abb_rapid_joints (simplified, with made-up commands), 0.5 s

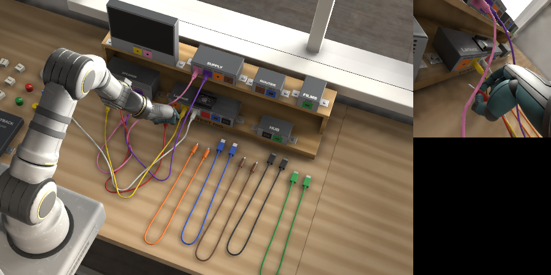R joints 1 49 3 106 -91 39 151, 524 -96 811, 16 -6 -99, 38 -92 11, 0, tips 15 30 90, 15 47 92, 6 37 54. Torso joints 579. Base. Camera -333 -520 2160, 53 19 -83, 39 -92 4
MoveAbsJ [1.3,48.6,2.5,105.7,-90.9,38.7,151.3], v10, fine, tool0;
g_MoveTo 0.0;
Set_thumb [14.7,29.6,90.3];
Set_index [15.5,47.3,92.0];
Set_middle [5.5,36.8,54.1];
Set_torso [579.2];
Set_base [0.0,0.0,0.0];

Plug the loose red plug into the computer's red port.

MoveAbsJ [17.5,43.1,9.9,104.3,-65.8,34.9,126.9], v150, fine, tool0;
Set_thumb [17.2,48.5,78.7];
Set_index [19.4,28.3,77.9];
Set_middle [5.5,37.6,52.8];
Set_base [0.0,0.1,0.0];
